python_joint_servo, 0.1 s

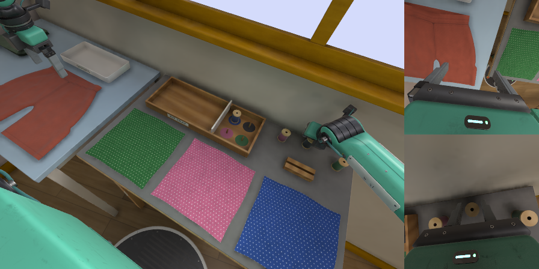R joints 92 45 -100 90 -115 59 -127, 759 -279 49, 54 1 -84, 0 -100 0, 44. L joints -13 87 40 109 96 -116 19, 406 562 218, 0 0 -100, 0 -100 0, 110. Torso joints 517. Base. Camera 203 -83 609, 51 24 -83, 51 -86 6
right.servo_j([1.599, 0.792, -1.744, 1.563, -2.005, 1.023, -2.214])
right.gripper.move(0.044)
left.servo_j([-0.234, 1.514, 0.696, 1.904, 1.675, -2.023, 0.331])
left.gripper.move(0.110)
torso.move(0.517)
base.move(0.000, 0.000, 0.000)

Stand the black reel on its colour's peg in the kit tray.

right.servo_j([1.568, 0.787, -1.752, 1.555, -2.035, 0.995, -2.198])
left.servo_j([-0.234, 1.514, 0.697, 1.904, 1.675, -2.024, 0.331])
